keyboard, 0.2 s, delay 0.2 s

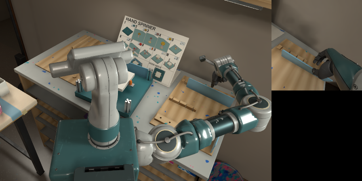R 491 749 888, -1 100 -1, 57 1 82, 16, tips 15 32 124, 24 62 126, 6 63 126, -10 40 66, -21 39 60. Base. Camera 1708, 6 68 73, 100 -9 0

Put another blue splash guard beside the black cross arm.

> f1
